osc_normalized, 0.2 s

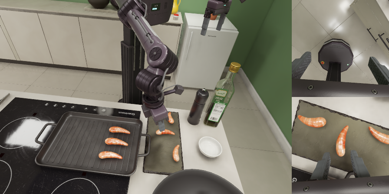R 643 -437 69, 9 25 -96, 93 -36 0, 38. L 511 -27 307, 0 0 -100, 0 -100 0, 110. Camera 924 -775 567, -56 51 -65, 64 77 6

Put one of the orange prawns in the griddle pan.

[0.004, 0.001, -0.124, -0.011, 0.004, 0.000, 0.36, -0.001, 0.002, 0.000, 0.000, 0.000, 0.000, -1.00]
